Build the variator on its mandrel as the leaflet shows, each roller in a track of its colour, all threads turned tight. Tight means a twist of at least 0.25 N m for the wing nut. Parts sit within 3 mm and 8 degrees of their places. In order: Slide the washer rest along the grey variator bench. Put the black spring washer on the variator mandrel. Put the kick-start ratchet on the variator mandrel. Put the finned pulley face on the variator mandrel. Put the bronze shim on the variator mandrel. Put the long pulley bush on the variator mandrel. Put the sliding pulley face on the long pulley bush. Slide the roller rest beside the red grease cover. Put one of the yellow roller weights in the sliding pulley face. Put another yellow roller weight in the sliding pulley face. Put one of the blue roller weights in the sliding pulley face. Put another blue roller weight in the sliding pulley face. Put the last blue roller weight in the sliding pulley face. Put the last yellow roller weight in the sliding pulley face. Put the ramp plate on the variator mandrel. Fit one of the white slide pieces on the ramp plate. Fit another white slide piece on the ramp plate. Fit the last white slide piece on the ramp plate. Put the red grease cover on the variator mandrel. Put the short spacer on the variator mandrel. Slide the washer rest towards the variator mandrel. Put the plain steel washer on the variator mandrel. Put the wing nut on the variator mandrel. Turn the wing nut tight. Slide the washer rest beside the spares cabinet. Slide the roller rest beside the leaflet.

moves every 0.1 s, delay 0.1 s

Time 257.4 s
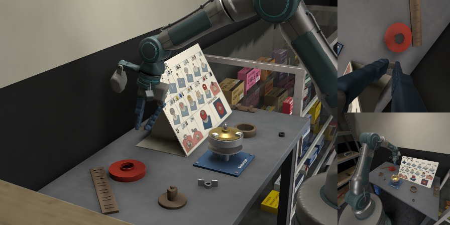C522 R479651586479598502404479518014e569547548

R558498511500493499500
R558499512499494499500
R558500512500495499500
R558500512500495499500
R558499512500495499500
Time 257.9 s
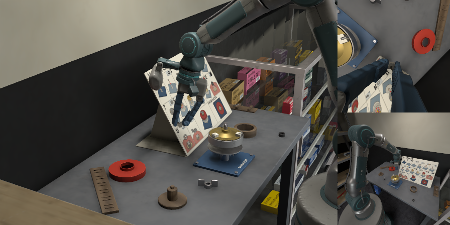C522 R508650591478598499403478506014e587537546

R557499512500495498500
R554500511500495498500
R549500510500495499500
R537499508500497499500
R524499505501498499500
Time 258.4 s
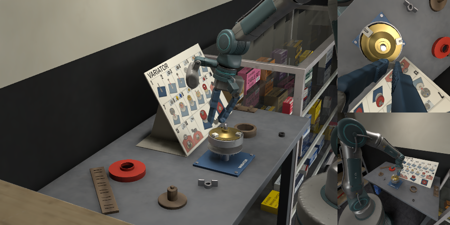C522 R536650596478598497402478497014e602532543

R512500502
hold
hold
hold
hold
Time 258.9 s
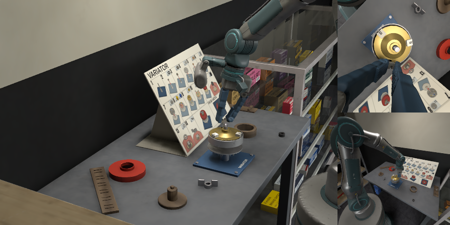C522 R540651597479598497402479496014e605531542

hold
R500499499
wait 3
R500499499499500505500
R500499499499500510500
R502499499500500512500
R502500500500500510500
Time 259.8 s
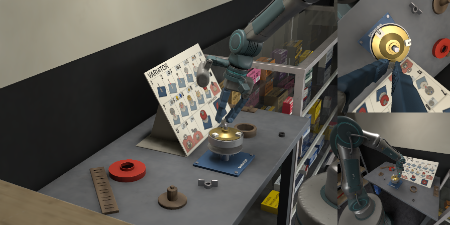C522 R540651597469595497405469496014e608531541

R501503500500500506500
R500504499
R500505499
R500504500
R500505500
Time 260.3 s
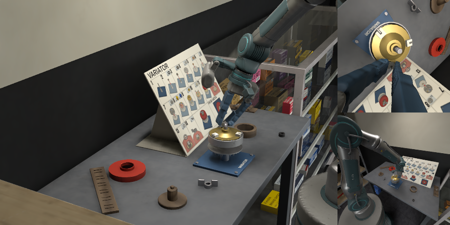C522 R540653597464593497407464496014e608531541

R500504500
hold
hold
R501499499
hold
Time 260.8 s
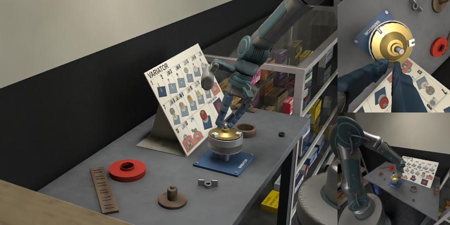C522 R539654597464593497407464496014e607531543

hold
R501497500
R501495499
R501495499
hold
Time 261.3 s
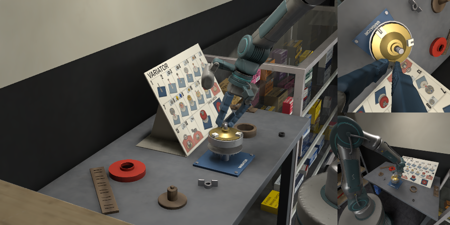C522 R540653597464593497407464496014e607531542

hold
hold
R501500499
R500501499
hold
hold
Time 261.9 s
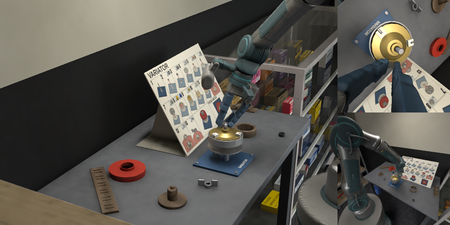C522 R540654597464593497407464496014e607531542

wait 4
R500499499
hold
R500500499
R500501499
hold
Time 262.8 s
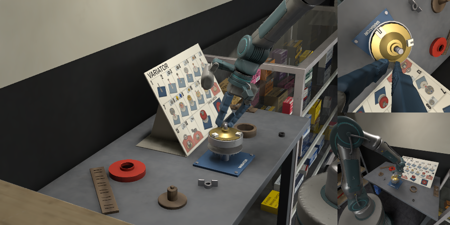C522 R539654597464593497407464496014e607531542

R501500499
hold
hold
R500499500
R500499501
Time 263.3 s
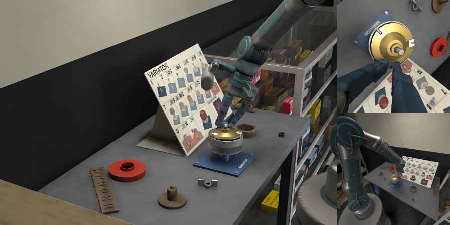C522 R539654597464593497407464496014e607531543

hold
hold
hold
R501499499500500501510
R501499499500500501503
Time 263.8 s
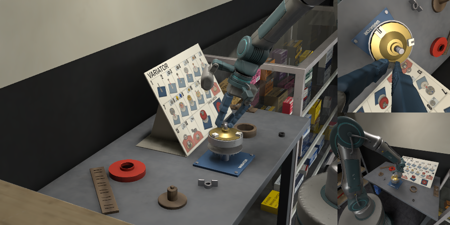C522 R539655598464593497407464496014e607531543

hold
R500498500
hold
hold
R500499499
hold
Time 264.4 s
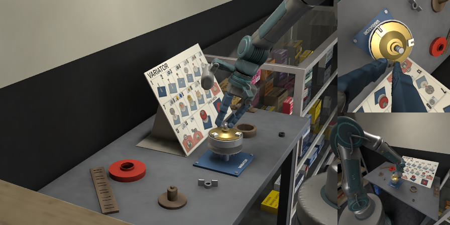C522 R539654598463593497407463496017e607531543

hold
hold
hold
R499490498
R495482496500498499500
R483485490501492498500
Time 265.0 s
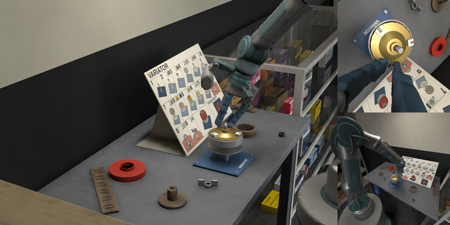C522 R539653598463593497407463496017e607531542

R468495484501486496500
R456506478501482495500
R452512475502480495500
R451515474502479495500
R450515474502479495500
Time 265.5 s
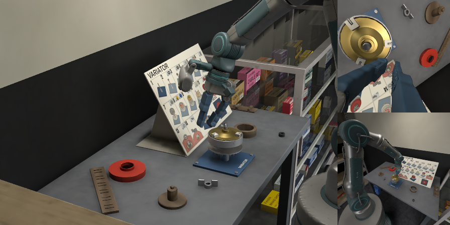C522 R522652590472596491408471472017e597534545

R450515475503479496500
R450515475503479496500
R450515475503479497500
R450515476504480497500
R451515476504480497500
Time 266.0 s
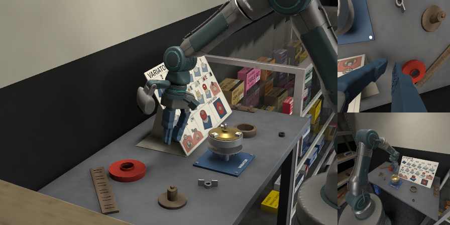C522 R495661577486598488423481439017e575544548

R451514476504480497500
R454513478504481498500
R459511481504483499500
R471508487503487500500
R481505492502492500500
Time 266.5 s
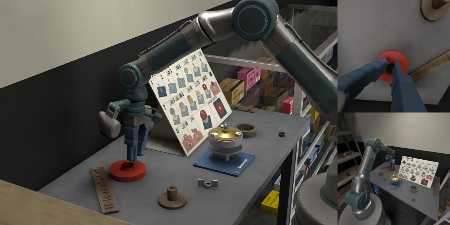C522 R469669566496600493450492414017e551560545

R492501496501496501500
hold
hold
hold
R501499500
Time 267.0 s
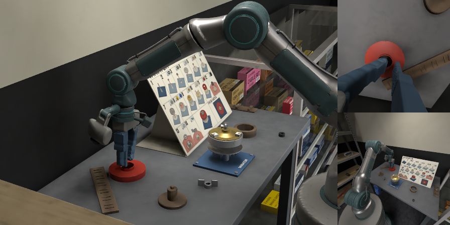C522 R465670564496600494455493411017e549562544

hold
hold
hold
hold
R502498501500500500530
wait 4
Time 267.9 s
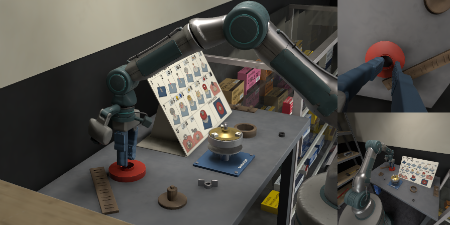C522 R465670564496600494455493411036e549562544

hold
R501503499
R500510499
R500514500
R500512500
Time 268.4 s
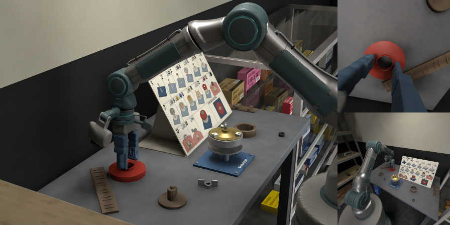C522 R465673564496600494455493411047e549563544

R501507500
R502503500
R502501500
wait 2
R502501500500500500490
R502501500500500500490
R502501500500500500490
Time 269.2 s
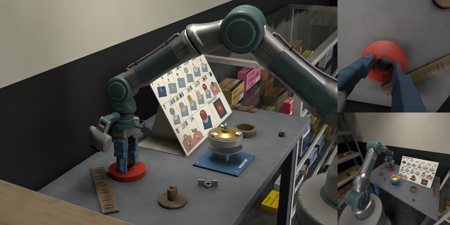C522 R465676564496600494455493411047e547564545

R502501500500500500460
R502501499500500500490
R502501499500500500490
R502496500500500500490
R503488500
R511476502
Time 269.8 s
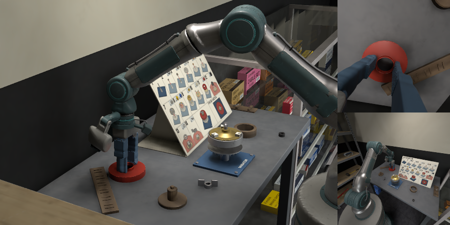C522 R465675564496600494455493411042e548563545

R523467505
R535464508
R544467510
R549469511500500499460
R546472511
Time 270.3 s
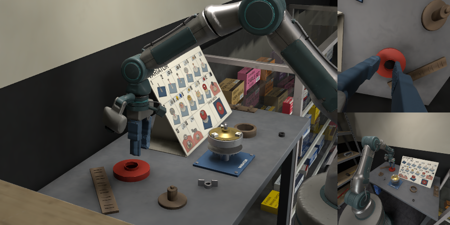C522 R477661567495600494455492411032e561552544

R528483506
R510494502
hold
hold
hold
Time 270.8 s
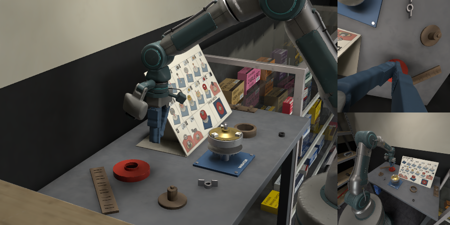C522 R489654570496600494455493411000e570544543

R502498500500500500540
R501499500500500500540
R501499500500500500540
R501499500500500500540
R502498500500500500518
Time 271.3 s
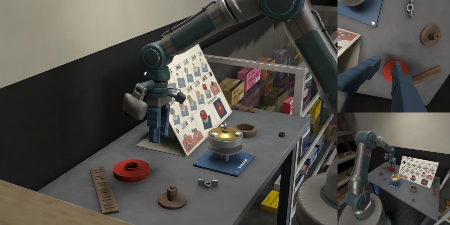C522 R489654570496600494455493411045e570545543

hold
hold
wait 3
R495503498500499501500
R488509496500498501500
R477517494500497500500
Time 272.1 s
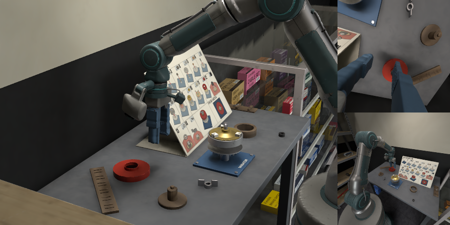C522 R487656569496600494456492410050e568546543

R470521492500496500500
R467524491500495500500
R469522491500495500500
R477516493500496500500
R486510496
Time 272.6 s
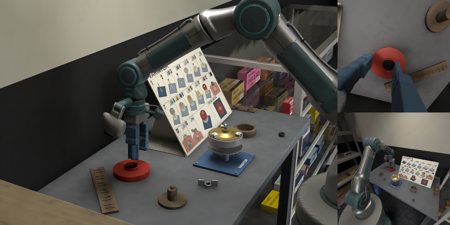C522 R471668565498600493463493407050e553558544

R494503498
hold
R501499500
hold
R501500500500500501497
R500503499
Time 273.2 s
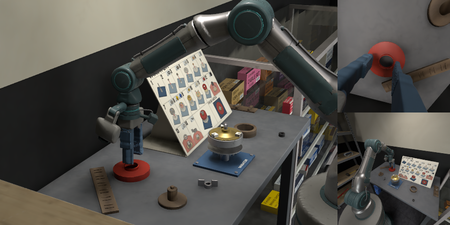C522 R469669565497600493463493407050e552559544

R500507498
R500512497
R500513498
R500511499
R501507500
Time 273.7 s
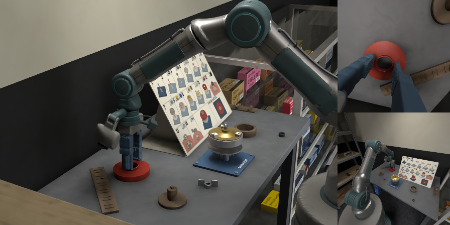C522 R469674564497600493464493407047e550561545

hold
hold
R502500501500500500460
R502500500500500500460
R501500500500500500460
R501500500
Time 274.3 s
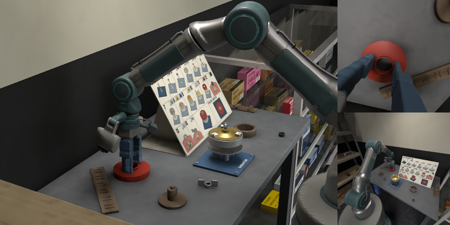C522 R469676564497600493464493407046e549562545

R501500500500500500490
R501500500500500500490
R501500500500500500490
hold
R501499500
R502495500
R502490500
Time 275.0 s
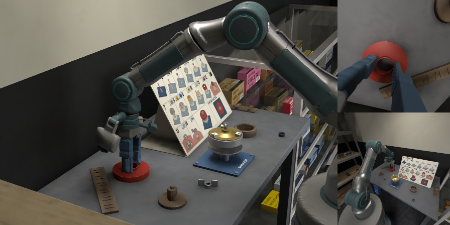C522 R469676564497600493464492407041e549562545

R502486500
R501486500
R501491500
hold
hold
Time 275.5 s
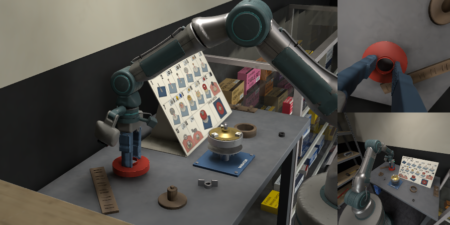C522 R469671564497600493464492407041e551560544

R502491500
R504484501
R510475502
R518472504
R528472507
R536475509
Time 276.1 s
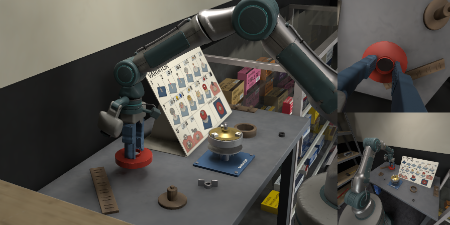C522 R472663565497600493464492407041e556555544

R540477510
R541477510
R541478510
R541478510
R540478510
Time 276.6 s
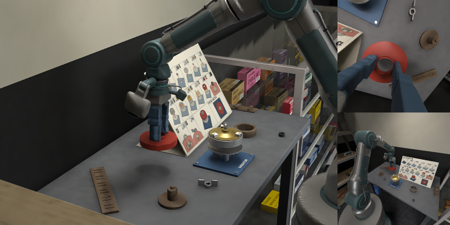C522 R492651569496600493464492407041e573543542

R540477510
R541477510
R542478510
R542480511
R542482511
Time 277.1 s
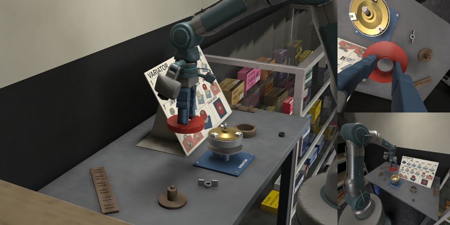C522 R512640574496600493464492407041e591534539

R543489511500500500500
R544497511
R543505511
R539511509
R526517506
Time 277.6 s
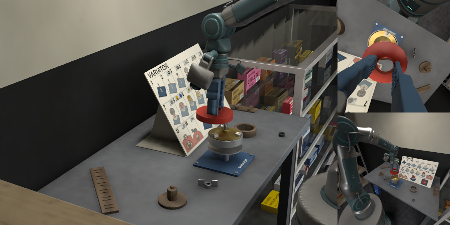C522 R534637580495600492464491407041e606530534

R513520503
R504519501
R502514500
R501506499
hold
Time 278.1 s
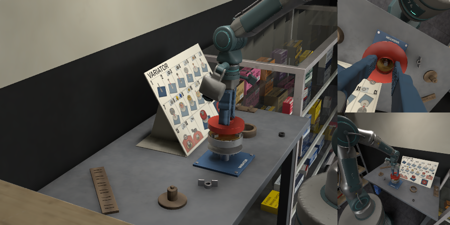C522 R541647581496600493464492407041e606530536

hold
hold
R501503499
R501508499
R500510499
R500508499
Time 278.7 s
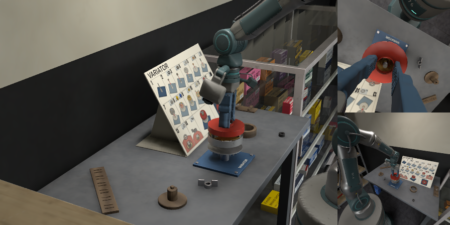C522 R541649581496600492464492407041e605530536

R501506499
R501505500
hold
hold
R501499500500500500500
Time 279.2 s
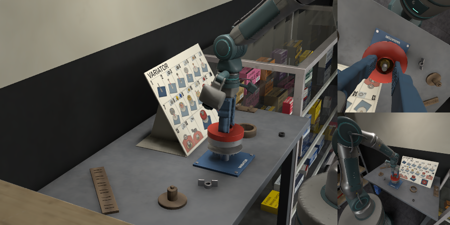C522 R541652581496600493464492407041e604531538

hold
hold
hold
hold
R501499499500500500510
R501499499500500500505
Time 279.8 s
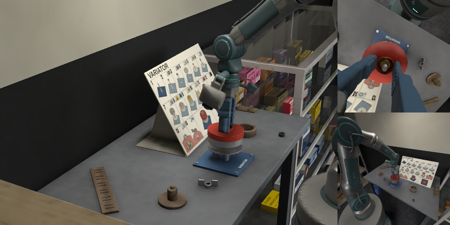C522 R541652581496600493464492407041e604531538

hold
hold
hold
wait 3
R500492499
R502485499
